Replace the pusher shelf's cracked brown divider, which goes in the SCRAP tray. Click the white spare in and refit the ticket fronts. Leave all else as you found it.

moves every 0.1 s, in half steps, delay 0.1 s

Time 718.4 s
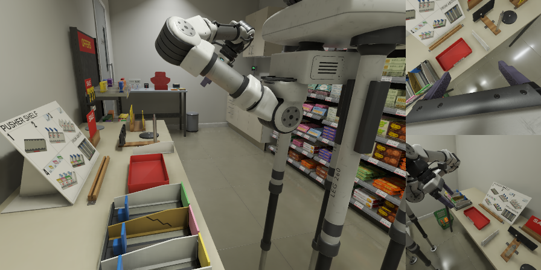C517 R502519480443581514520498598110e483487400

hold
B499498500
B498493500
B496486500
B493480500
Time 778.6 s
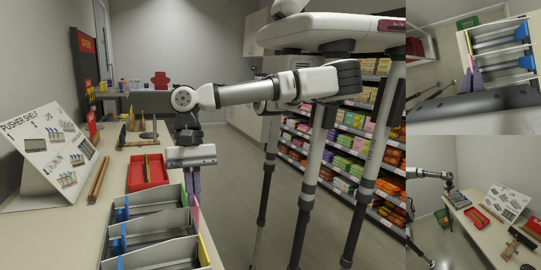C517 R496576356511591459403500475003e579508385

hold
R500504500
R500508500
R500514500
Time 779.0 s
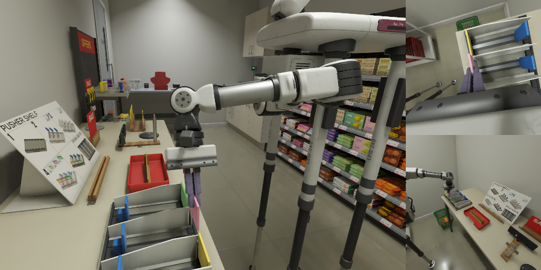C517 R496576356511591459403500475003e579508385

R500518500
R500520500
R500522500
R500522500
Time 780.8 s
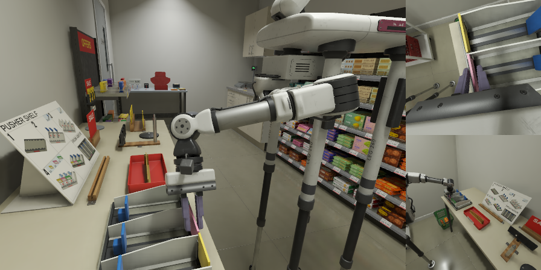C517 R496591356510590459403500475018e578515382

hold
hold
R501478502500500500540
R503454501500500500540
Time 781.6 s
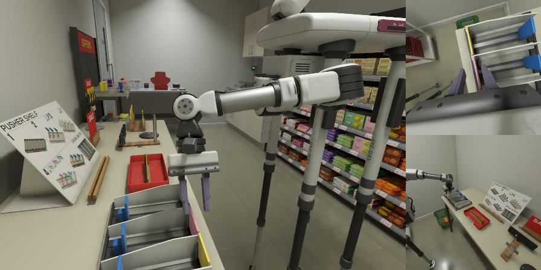C517 R497577356510590458403500475044e581508385

R551442512e558502513
R541462511
R523482506
hold
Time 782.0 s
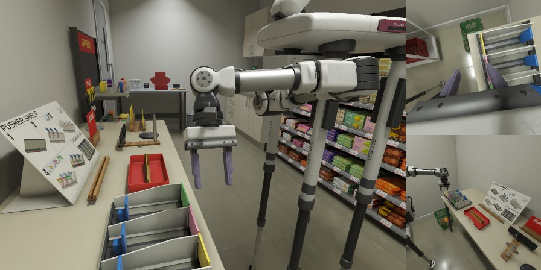C517 R507564358510590458403499475060e592506388

hold
hold
hold
hold
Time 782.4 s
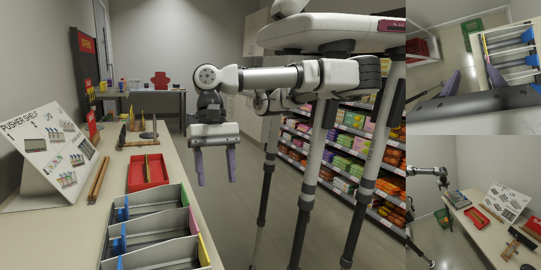C517 R508563359510590458403500475060e592505389

hold
hold
hold
hold
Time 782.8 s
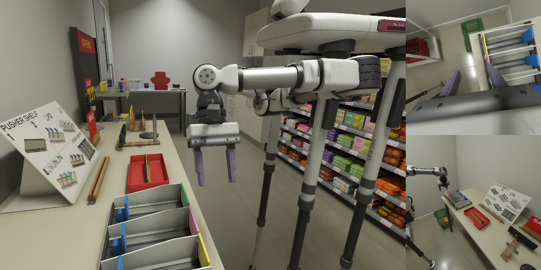C517 R508563359511590458403500475060e592505389

hold
hold
hold
hold
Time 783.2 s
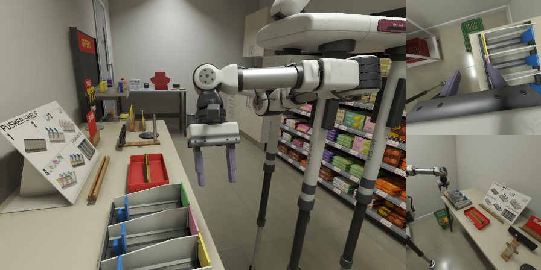C517 R508563359511590458403500475060e592505389

done
